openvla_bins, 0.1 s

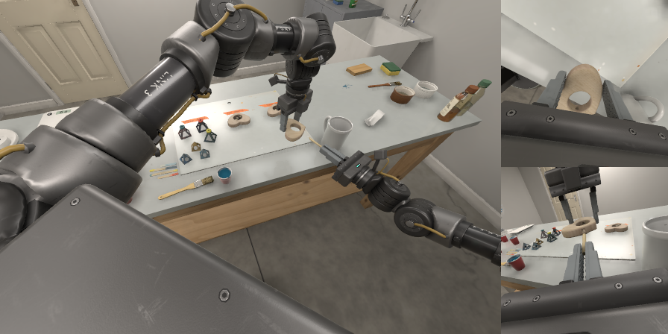R 238 -55 629, -63 -62 47, 77 -50 38, 5. L 139 -153 699, 0 59 80, 78 -50 37, 56. Camera 588, 0 -60 -80

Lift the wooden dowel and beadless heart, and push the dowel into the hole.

126 126 130 128 128 128 0 128 128 128 128 128 128 107
